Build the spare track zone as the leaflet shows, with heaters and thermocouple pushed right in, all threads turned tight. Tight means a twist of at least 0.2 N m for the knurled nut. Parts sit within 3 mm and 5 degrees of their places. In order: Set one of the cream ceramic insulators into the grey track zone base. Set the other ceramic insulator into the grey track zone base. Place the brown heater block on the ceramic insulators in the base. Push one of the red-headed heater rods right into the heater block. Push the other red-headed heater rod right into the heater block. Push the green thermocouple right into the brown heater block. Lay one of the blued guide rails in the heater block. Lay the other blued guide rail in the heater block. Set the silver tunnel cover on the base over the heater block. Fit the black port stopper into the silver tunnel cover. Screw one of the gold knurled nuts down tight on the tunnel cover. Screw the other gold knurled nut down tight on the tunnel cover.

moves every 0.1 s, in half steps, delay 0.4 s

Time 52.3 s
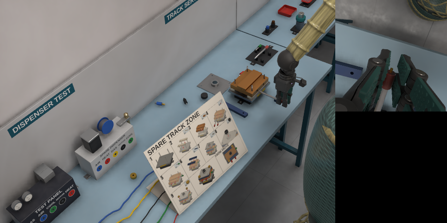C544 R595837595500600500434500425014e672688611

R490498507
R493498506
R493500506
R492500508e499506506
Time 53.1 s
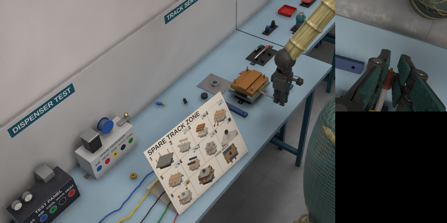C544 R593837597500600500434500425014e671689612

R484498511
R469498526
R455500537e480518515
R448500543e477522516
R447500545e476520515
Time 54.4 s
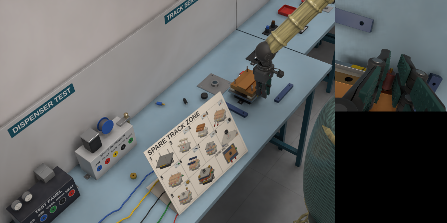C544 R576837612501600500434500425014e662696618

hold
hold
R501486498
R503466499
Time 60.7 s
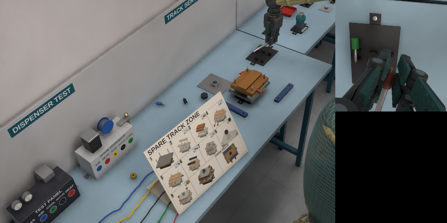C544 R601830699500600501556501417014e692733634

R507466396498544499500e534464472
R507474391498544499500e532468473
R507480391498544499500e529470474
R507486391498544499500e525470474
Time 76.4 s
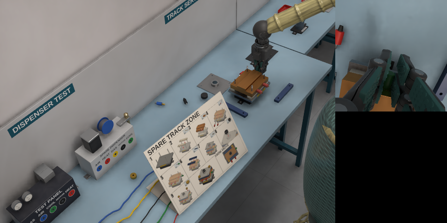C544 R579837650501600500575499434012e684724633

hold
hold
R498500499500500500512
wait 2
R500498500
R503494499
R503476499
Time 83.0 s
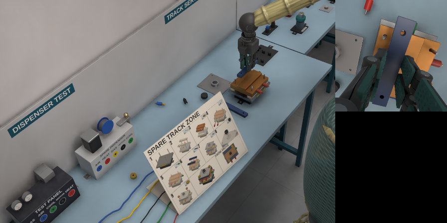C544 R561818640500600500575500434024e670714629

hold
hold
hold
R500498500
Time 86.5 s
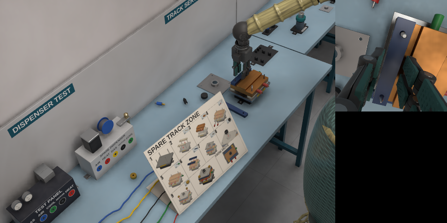C544 R555829640500600500575500434031e662718631

R477438444500452500500
R473460433501442498500e483492495
R472480431499436497500
R472506435498436499500
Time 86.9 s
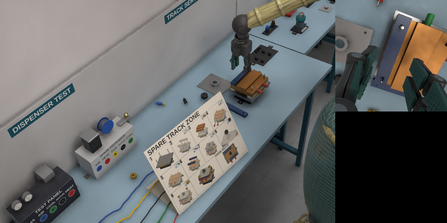C544 R554817638500600500580500440050e664715629

R473530438500438500500
R476550441500438500500e466530513
R477560444497438501500e462540516
R481570454497438501500e464546517
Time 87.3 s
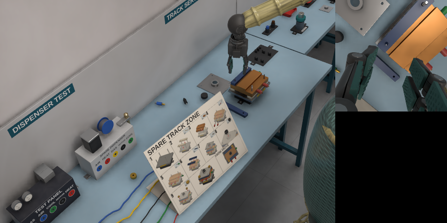C544 R548809624501600500598499480050e661712628

R485574465500438500500e466548518
R490574474500440500500
R493568486499448502500
R498556495499460502500
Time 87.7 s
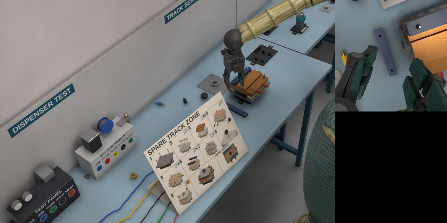C544 R542820611500600500596500527050e653717630

R501538498499472502500
R501522498500484500500
hold
R500500500500498500500e503508503
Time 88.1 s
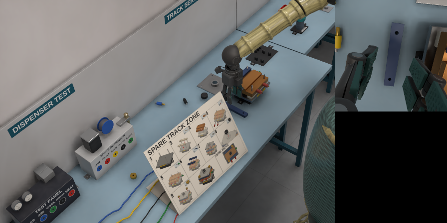C544 R540836607500600500577500564050e646727633

hold
hold
R505514498500500500494
R510530498500498500500
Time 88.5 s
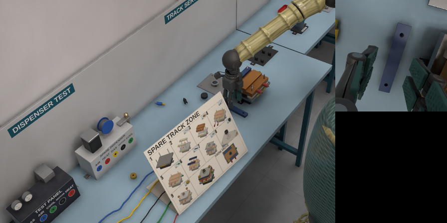C544 R541840607500600500570500571050e645730634

R512538499
R506538501
R503534499e491522505
R500524500
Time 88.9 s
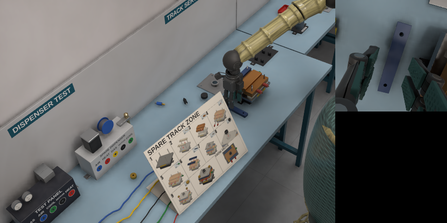C544 R541842607500600499569500572044e645732635

R500512500
hold
hold
R499500497500498500460
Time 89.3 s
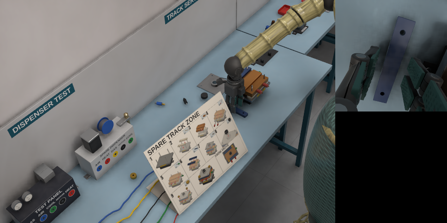C544 R543849607500600499569500573044e644735636

R500500500500498500460
R500500500500500500460
R500500500500500500470
hold
hold
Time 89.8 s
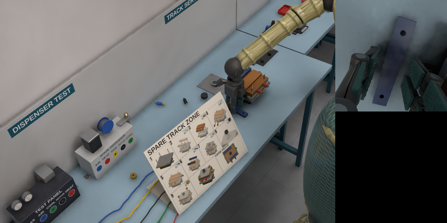C544 R543851607500600499568500573044e644736636

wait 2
R500478500
R500452500
R499422497e521464492
R501402498e526460490
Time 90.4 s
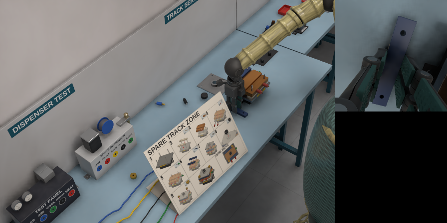C544 R543851607500600499568500573024e644736636

R502394501500504500500e530452487
R506394507500510500500e533452484
R521412522501532498500e545458487
R538434539501554498500
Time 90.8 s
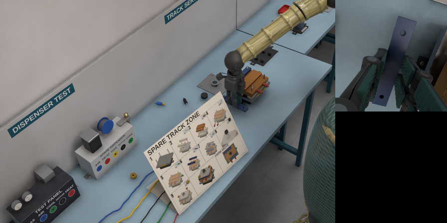C544 R543839607500600499568500573024e647732635

R544460548500562500500
R546480549500564500500e554484496
R546488549500566500500e552490497
R546486549501566498500e551486494
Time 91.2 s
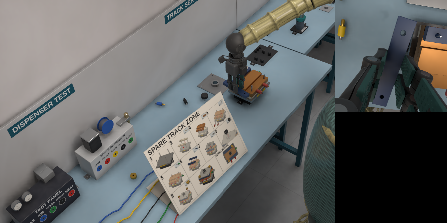C544 R546819610500600500580500560024e655722632

R546486549501566498500e549486493
R544486548501566498500e545488492
R544488548500566500500e545488492
R541492545502566501500e541490492
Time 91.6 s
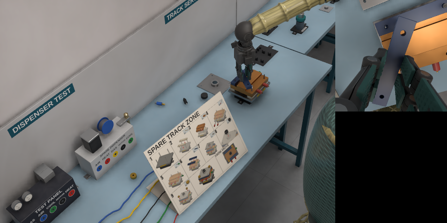C544 R556815621500600499599500515024e668718631

R532506532503560499500
R517520516501552498500
R504524506500538500500
R500518500500524500500
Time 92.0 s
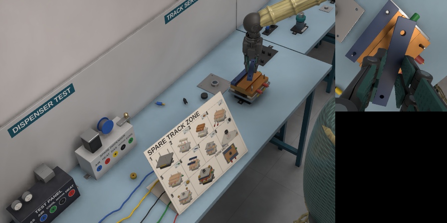C544 R566813631500600499594500466024e678715629

R501508498
hold
R498498499500500500500
hold
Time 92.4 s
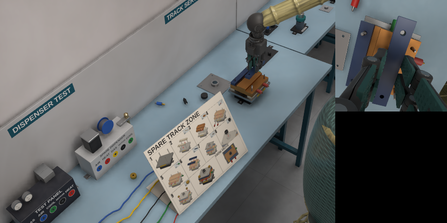C544 R570817635500600499577500436024e681714628

R500496496
R504498482
R507500468e510498498
R510500458e508498497
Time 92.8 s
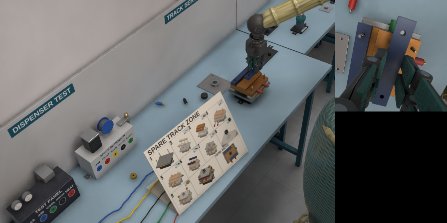C544 R570818635500600499575499434024e680714628

R511500455e506494496
R508504466e501496498
R504508482
R501506494
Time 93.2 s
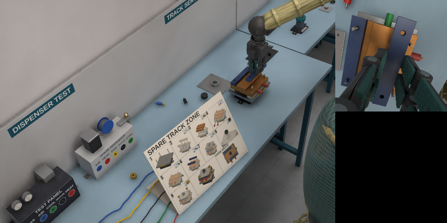C544 R571819630500600499575500434024e681714628

hold
hold
R499496497
hold
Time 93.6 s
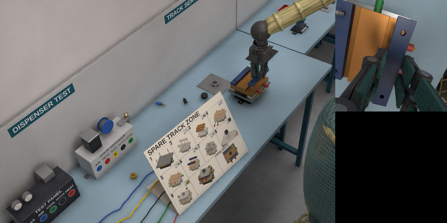C544 R572820625500600499575500434024e681713628

hold
R500500500
R500504500
R499506497
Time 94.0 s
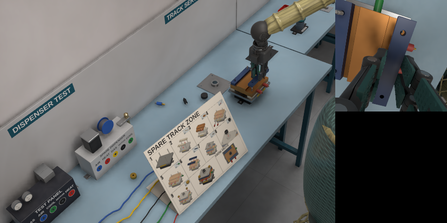C544 R572820624500600499575499434024e681713628

R499508497
R501508498
R500508500
R498506499
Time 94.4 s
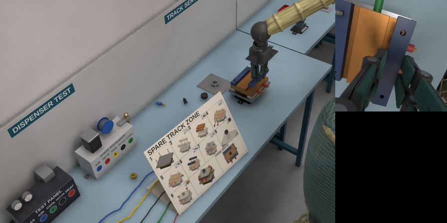C544 R572821625500600499575499434024e681713628

R498506499
R501508498
R501508498
R500508500
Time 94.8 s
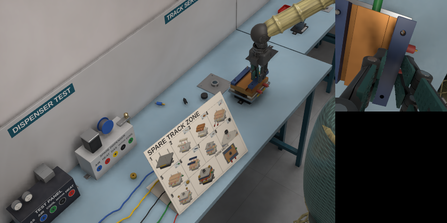C544 R572823625500600499575499434024e680714628

R498506499
R498508499
R500508500
R500508500
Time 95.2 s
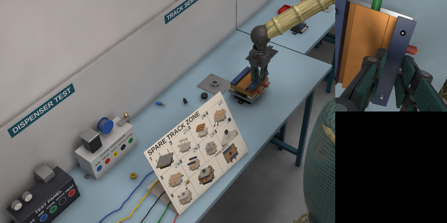C544 R572826624500600499575500434024e680714629

R500506500
R499504497e501508503
hold
R500498500
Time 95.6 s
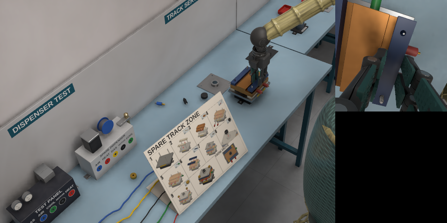C544 R572828625500600499575499434024e679715629

hold
hold
R499500497500500500510
R499500497500500500507
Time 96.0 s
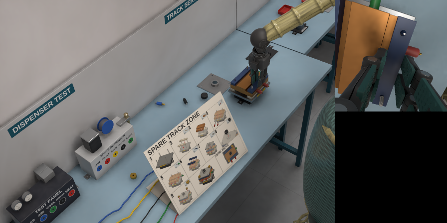C544 R572829624500600499575499434024e679716630

hold
R500500500
R500490500
R500470500
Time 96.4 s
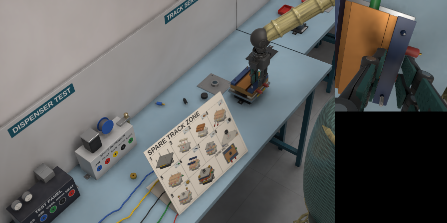C544 R572829624500600499575499434033e679716630

R491450505500508500540
R475438513500520500540e490474487
R452452525501536498540e463476490
R431482537501552498534e433484494
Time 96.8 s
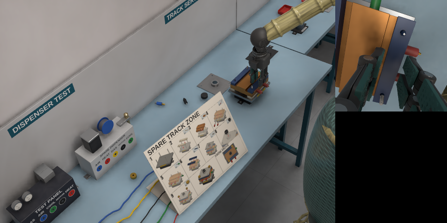C544 R572828625500600499575499434031e679716629

R420504543500560500500e414492497
R417510544500562500500e412496496
R419510545502564501500e410498495
R419510545502564501500e412502492
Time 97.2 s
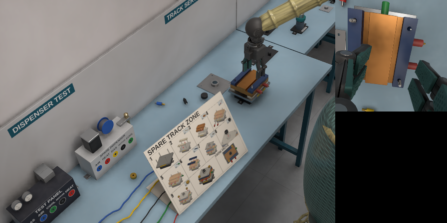C544 R565817629500600499560499420071e676711627

R419512545502564501500e413506490
R420514543502564501500e413510488
R431524537502564501500e420512489
R445538530502564501500e430516491
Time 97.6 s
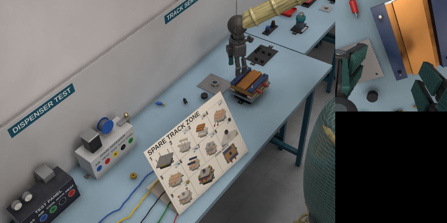C544 R548819639501600499517499402076e657710626

R462550521502560501500
R481558513502552501500
R494556504501542503500
R499542502501530503500
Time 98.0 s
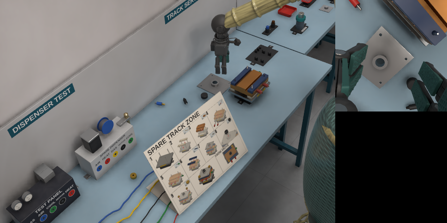C544 R532823648501600499470500405076e639712624

R500522500500518500500
R501508498500506500500
hold
hold
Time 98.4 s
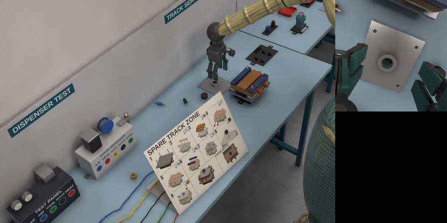C544 R528833650501600499440500420076e628716623

R500500500
R497508503500500500484
R490522507
R486534511e483530508
